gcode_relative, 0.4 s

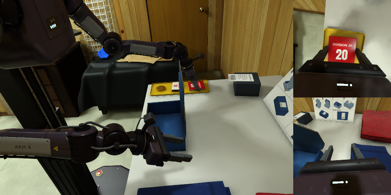R 501 -248 949, 84 22 -50, 25 -97 0, 60. L 623 340 819, 34 0 -94, -1 -100 0, 90. Base. Camera 486 -655 1405, -13 83 -54, 99 6 -15

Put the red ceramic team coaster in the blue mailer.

T1 G91 G1 X0.3 Y0.2 Z-0.1
T2 G91 G1 X-13.9 Y-6.0 Z36.7 A0.0 B0.0 C0.0 S79.5
